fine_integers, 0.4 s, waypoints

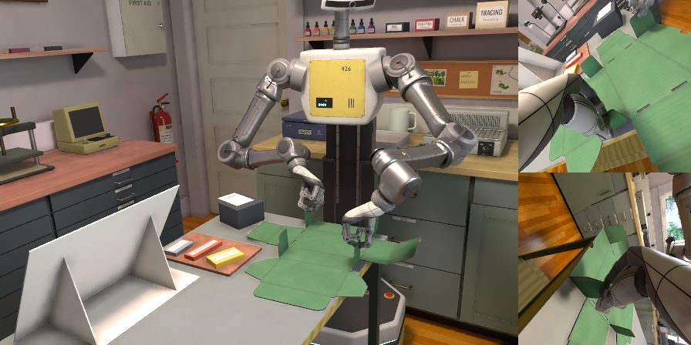R 477 0 58, 56 -4 -83, 6 100 0, 0, tips 19 46 122, 20 59 123, 7 47 74, -11 44 66. L 686 221 56, 7 1 -100, -1 100 1, 0, tips 19 -46 122, 20 -59 123, 7 -47 75, -11 -44 66. Base. Camera 1818 476 637, -86 -42 -30, -42 91 -5
47715,-38,5830,799,25447,-314,0,1893,4600,12195,1953,5924,12343,692,4700,7441,-1092,4372,6605,68579,22054,5567,-77,30706,83,0,1888,-4576,12196,1973,-5902,12302,678,-4672,7496,-1095,-4357,6646,0,0,0

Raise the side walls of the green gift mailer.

48712,-1692,5858,198,25469,-134,0,2192,7297,10591,2518,3252,10400,695,4700,7041,-1093,4497,6118,68506,21336,5578,-835,30717,87,1,2289,-7377,10493,2528,-3329,10443,683,-4676,7005,-1094,-4469,6171,-5,21,0
